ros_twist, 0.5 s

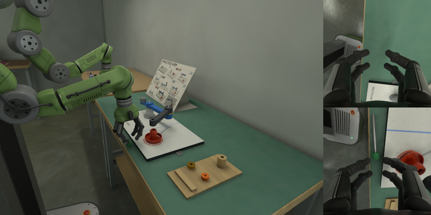R 404 -126 55, 9 2 -100, 97 24 10, 25, tips 18 -21 145, 18 20 145, -18 20 145, -18 -19 145. L 353 386 99, -1 1 -100, 95 30 -1, 36, tips 18 26 146, 18 -26 146, -18 -26 147, -18 26 147. Base. Camera 311 -795 461, 30 88 -38, 95 -31 2

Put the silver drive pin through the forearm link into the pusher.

right_twist: {linear: {x: -0.007, y: -0.003, z: -0.056}, angular: {x: 0.04, y: -0.08, z: -0.05}}
right_gripper: {position: 0.029}
right_thumb: {thumb_x: 0.000, thumb_y: 0.001, thumb_z: 0.001}
right_index: {index_x: 0.000, index_y: -0.002, index_z: 0.001}
right_middle: {middle_x: 0.000, middle_y: -0.003, middle_z: 0.001}
right_ring: {ring_x: 0.000, ring_y: 0.003, ring_z: 0.001}
left_twist: {linear: {x: 0.000, y: 0.000, z: 0.000}, angular: {x: 0.00, y: 0.00, z: 0.00}}
left_gripper: {position: 0.036}
left_thumb: {thumb_x: 0.000, thumb_y: 0.000, thumb_z: 0.000}
left_index: {index_x: 0.000, index_y: 0.000, index_z: 0.000}
left_middle: {middle_x: 0.000, middle_y: 0.000, middle_z: 0.000}
left_ring: {ring_x: 0.000, ring_y: 0.000, ring_z: 0.000}
cmd_vel: {linear: {x: 0.000, y: 0.000}, angular: {z: 0.000}}
